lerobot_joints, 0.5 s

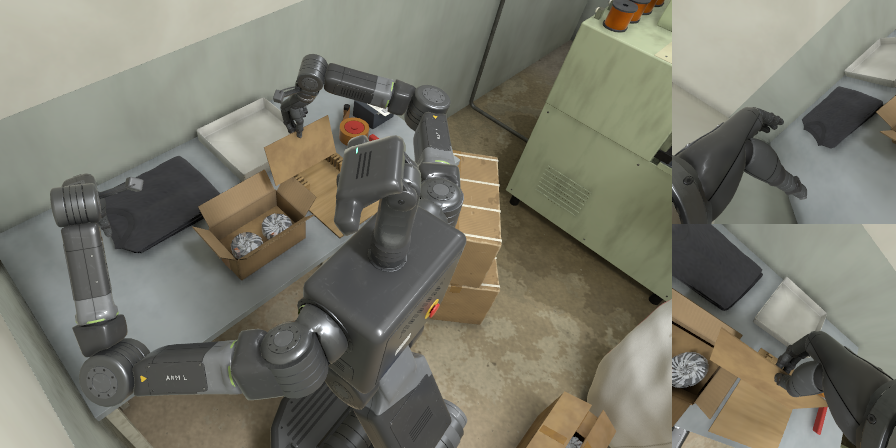R joints 88 57 -78 89 76 -84 39, 518 -341 1088, -28 4 -96, 95 -14 -28, 0, tips 15 41 124, 23 54 125, 7 53 125, -10 43 56, -22 42 51. L joints 67 38 -30 95 57 -87 13, 573 230 1207, 18 -9 -98, -92 34 -20, 96, tips 15 12 123, 21 -106 124, 4 -106 125, -13 -107 122, -28 -104 102. Torso joints 375. Base. Camera -232 467 2049, 37 -51 -78, -77 -63 5
{"right_j1.pos": 88.0, "right_j2.pos": 57.1, "right_j3.pos": -78.1, "right_j4.pos": 88.9, "right_j5.pos": 75.6, "right_j6.pos": -84.2, "right_j7.pos": 39.5, "right_grip.pos": 0, "right_thumb_x.pos": 15.5, "right_thumb_y.pos": 40.5, "right_thumb_z.pos": 124.0, "right_index_x.pos": 23.2, "right_index_y.pos": 54.3, "right_index_z.pos": 124.9, "right_middle_x.pos": 6.8, "right_middle_y.pos": 53.4, "right_middle_z.pos": 125.0, "right_ring_x.pos": -9.7, "right_ring_y.pos": 43.2, "right_ring_z.pos": 55.6, "right_little_x.pos": -22.1, "right_little_y.pos": 42.2, "right_little_z.pos": 50.6, "left_j1.pos": 67.2, "left_j2.pos": 38.1, "left_j3.pos": -29.5, "left_j4.pos": 94.7, "left_j5.pos": 57.0, "left_j6.pos": -87.4, "left_j7.pos": 13.3, "left_grip.pos": 100, "left_thumb_x.pos": 15.0, "left_thumb_y.pos": 12.0, "left_thumb_z.pos": 123.1, "left_index_x.pos": 21.1, "left_index_y.pos": -105.7, "left_index_z.pos": 124.2, "left_middle_x.pos": 4.0, "left_middle_y.pos": -106.2, "left_middle_z.pos": 125.3, "left_ring_x.pos": -12.5, "left_ring_y.pos": -106.9, "left_ring_z.pos": 121.5, "left_little_x.pos": -28.1, "left_little_y.pos": -104.4, "left_little_z.pos": 102.2, "t1.pos": 375.1, "forward.pos": 0.0, "left.pos": 0.0, "turn_left.pos": 0.0}

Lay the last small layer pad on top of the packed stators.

{"right_j1.pos": 89.8, "right_j2.pos": 35.5, "right_j3.pos": -81.3, "right_j4.pos": 72.5, "right_j5.pos": 85.2, "right_j6.pos": -95.7, "right_j7.pos": 45.2, "right_grip.pos": 0, "right_thumb_x.pos": 16.4, "right_thumb_y.pos": 52.6, "right_thumb_z.pos": 119.6, "right_index_x.pos": 22.7, "right_index_y.pos": 48.2, "right_index_z.pos": 122.7, "right_middle_x.pos": 6.1, "right_middle_y.pos": 46.8, "right_middle_z.pos": 121.5, "right_ring_x.pos": -9.8, "right_ring_y.pos": 43.5, "right_ring_z.pos": 55.6, "right_little_x.pos": -21.8, "right_little_y.pos": 42.2, "right_little_z.pos": 50.5, "left_j1.pos": 68.0, "left_j2.pos": 38.0, "left_j3.pos": -29.4, "left_j4.pos": 94.5, "left_j5.pos": 57.2, "left_j6.pos": -88.1, "left_j7.pos": 13.3, "left_grip.pos": 100, "left_thumb_x.pos": 15.1, "left_thumb_y.pos": 12.0, "left_thumb_z.pos": 123.1, "left_index_x.pos": 21.1, "left_index_y.pos": -105.7, "left_index_z.pos": 124.2, "left_middle_x.pos": 4.0, "left_middle_y.pos": -106.2, "left_middle_z.pos": 125.3, "left_ring_x.pos": -12.5, "left_ring_y.pos": -106.9, "left_ring_z.pos": 121.5, "left_little_x.pos": -28.1, "left_little_y.pos": -104.4, "left_little_z.pos": 102.2, "t1.pos": 369.7, "forward.pos": 0.0, "left.pos": 0.0, "turn_left.pos": 0.0}
